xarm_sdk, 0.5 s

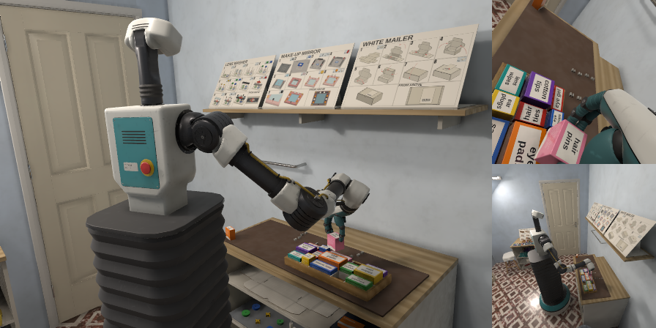R 434 -439 139, 3 -1 -100, 67 74 1, 45, tips 15 15 124, 24 75 125, 7 75 125, -10 42 57, -22 41 52. Base. Camera -818 -677 699, 88 42 -21, 42 -91 -6
arm.set_servo_cartesian([434.2, -439.4, 138.8, 179.2, 1.9, 138.0])
arm.set_gripper_position(401)
arm.move_thumb(15.1, 15.2, 124.2)
arm.move_index(23.7, 75.5, 125.2)
arm.move_middle(6.5, 75.4, 125.3)
arm.move_ring(-10.2, 42.3, 57.3)
arm.move_little(-21.8, 41.3, 52.0)
base.move(0.0, 0.0, 0.0)

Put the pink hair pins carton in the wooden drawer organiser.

arm.set_servo_cartesian([321.9, -478.1, 127.8, 176.5, 4.1, 154.3])
arm.set_gripper_position(269)
arm.move_thumb(15.2, 23.2, 123.3)
arm.move_index(23.8, 72.2, 125.5)
arm.move_middle(6.4, 71.8, 124.5)
arm.move_ring(-10.3, 42.5, 57.3)
arm.move_little(-21.4, 41.3, 51.8)
base.move(-0.2, -0.1, 0.0)
